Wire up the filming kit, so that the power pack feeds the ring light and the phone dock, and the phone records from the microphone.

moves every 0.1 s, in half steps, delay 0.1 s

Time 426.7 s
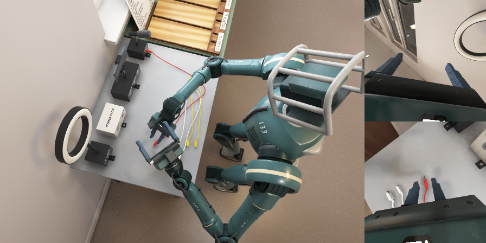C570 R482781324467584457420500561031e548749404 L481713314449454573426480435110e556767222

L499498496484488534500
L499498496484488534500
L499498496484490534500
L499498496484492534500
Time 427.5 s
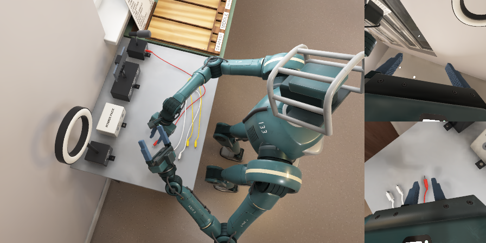C570 R482781324467584457420500561031e548749404 L481712313463450578458434437110e555767223

L502500496483494535500
L502500496481494534500
L503500497481494534500
L503502497481496534500
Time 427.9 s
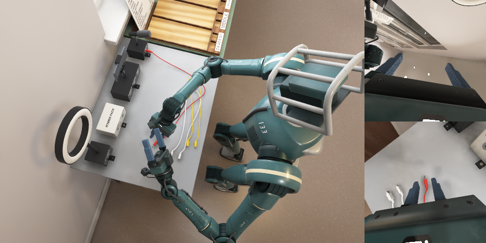C570 R482781324467584457420500561031e548749404 L482712312471451582477420445110e553765223

L503502497481498534500
L503500497481498534500
L505500496481498534500
L505502496481500534500
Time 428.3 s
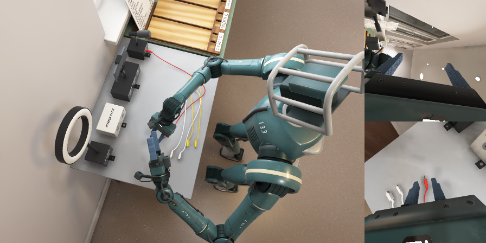C570 R482781324467584457420500561031e548749404 L483712311482458589502410457110e550762221

L505504496481500534500
L503504497481502534500
L505502496480502532500
L506502498479502534500e484484500
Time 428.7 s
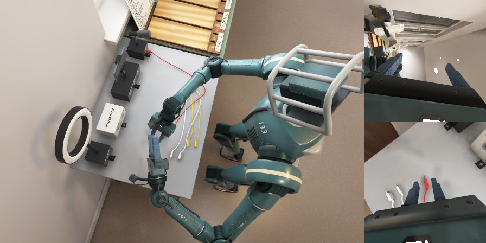C570 R482781324467584457420500561031e548749404 L483713311492467594525408470110e547759221

Re502506496 L506504498480502532500
L505504496480502532500
L505506496479504534500
L506504495477504532500
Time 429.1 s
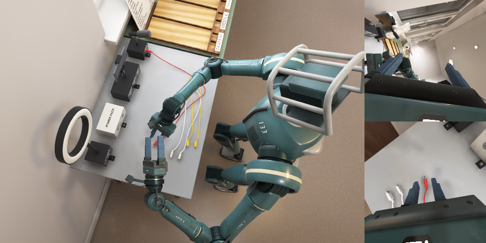C570 R482781324467584457420500561031e549750403 L485714310500481598546413483110e544755220

L506504495477504532500
L503504495479502534500
L503506495479502534500
L505506496477504532500
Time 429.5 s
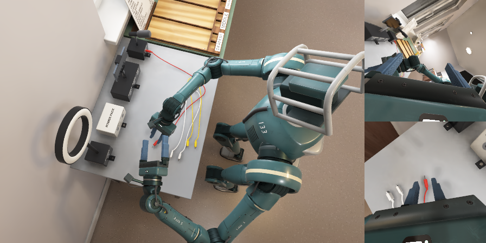C570 R482781324467584457420500561031e549750403 L485715309504495600564423494110e542751219

L503506495479504531500
L503504495479502534500
L503506495480502529500
L502502496487502519500
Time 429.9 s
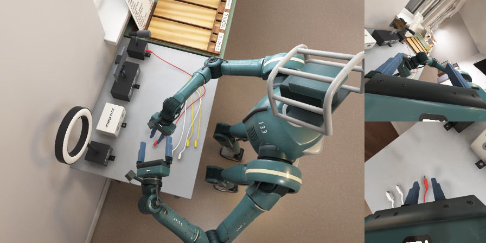C570 R482781324467584457420500561031e549750403 L486716308505514599582442504110e539745218

hold
hold
hold
L502502499492502512500
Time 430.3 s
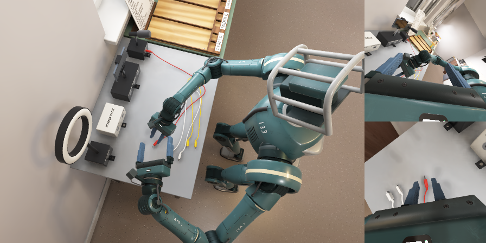C570 R482781324467584457420500561031e549750403 L486716307505516599583445505110e539745218

L502504496482502525500
L502506493479502534500
L502506493479504534500
L499504493479504534500
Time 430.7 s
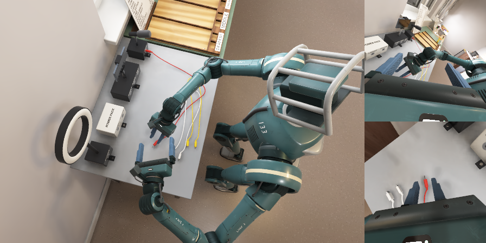C570 R482781324467584457420500561031e549750403 L487717307502528596592462509110e538742217

L499504493477502532500
L502506493477502532500
L501504492477502532500
L499502493482502528500
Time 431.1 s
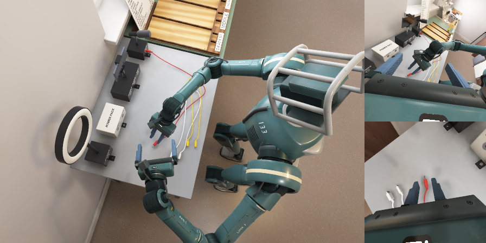C570 R482781324467584457420500561031e549750403 L487718305495545589599489511110e537737216

L499502496487502522500
L500502497492502512500
hold
L500500500
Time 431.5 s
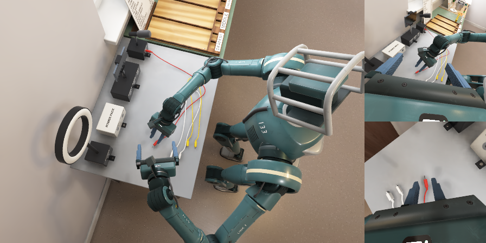C570 R482781324467584457420500561031e549750403 L487718304491550586599501510110e536735215

hold
R500502500500500500493
R502516499
R502530496
R502540496
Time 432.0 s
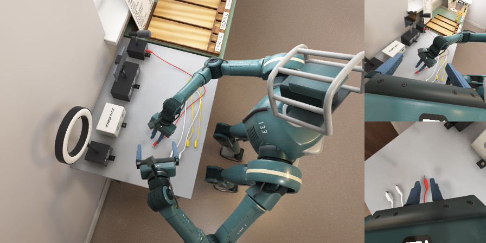C570 R482784323467584457420500561024e549752403 L487719304491550586599500510110e536735215

R502542496500498500500
R502536499
R502528499
R502524499
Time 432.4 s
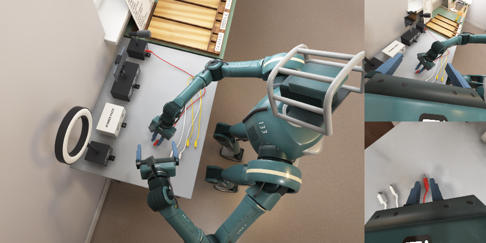C570 R483791323467584456420500560024e551754402 L487719304491550586599500510110e536735215

R500522500
R498512501
hold
hold
R500506500502500499475
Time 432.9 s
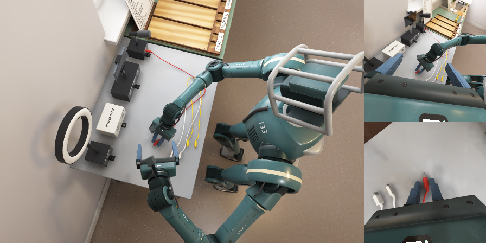C570 R483793323467584456420500560024e551755402 L487719304491550586599500510110e536735215

hold
R497506503
hold
hold
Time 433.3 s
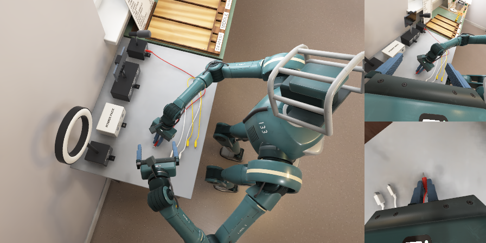C570 R483794322468584456420501560011e551755402 L487719304491550586599500510110e536735215

hold
R498486504
R498466510501504502500
R497450531500512500500
R499450558500520500500
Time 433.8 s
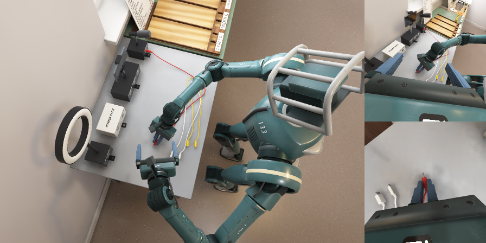C570 R483789324466584457421500561010e551753404 L487719304491550586599500510110e536735215

R498464588500530500500
R499482605500536500500
R501492614499538498500
R500492615500538500500
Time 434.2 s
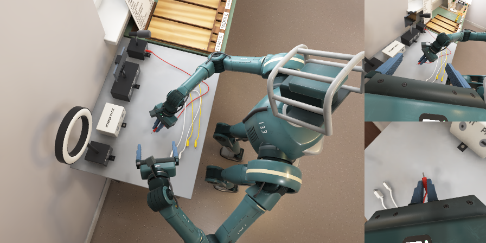C570 R482783343458584466437500577010e557752418 L487719304491550586599500510110e536735215

R500492615500540500500
R498492613500540500500
R500492615500540500500
R501494617500538500500
